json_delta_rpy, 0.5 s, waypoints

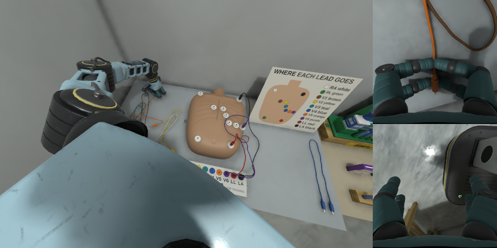R -52 -290 510, -5 0 -100, -5 100 0, 112, tips 19 -66 131, 19 66 131, -19 66 131, -19 -66 131. L 414 559 772, -1 1 -100, -3 100 1, 0, tips 19 5 110, 19 -8 109, -19 -13 109, -19 14 109. Base. Head 40 62. Camera 98 41 1440, 36 30 -88, 64 -77 0

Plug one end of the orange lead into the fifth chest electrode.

{"right": {"position": {"x": 0.2, "y": 0.2, "z": 0.3}, "thumb": {"thumb_x": 0.0, "thumb_y": 0.1, "thumb_z": 0.1}, "index": {"index_x": 0.0, "index_y": -0.2, "index_z": 0.1}, "middle": {"middle_x": 0.0, "middle_y": -0.2, "middle_z": 0.1}, "ring": {"ring_x": 0.0, "ring_y": 0.2, "ring_z": 0.1}}, "left": {"position": {"x": -0.1, "y": -0.6, "z": 0.2}, "rotation": {"roll": -0.1, "pitch": 0.0, "yaw": 0.0}, "thumb": {"thumb_x": 0.0, "thumb_y": -9.7, "thumb_z": -8.9}, "index": {"index_x": 0.0, "index_y": 15.9, "index_z": -12.7}, "middle": {"middle_x": 0.0, "middle_y": 16.4, "middle_z": -11.8}, "ring": {"ring_x": 0.0, "ring_y": -16.4, "ring_z": -11.9}}}
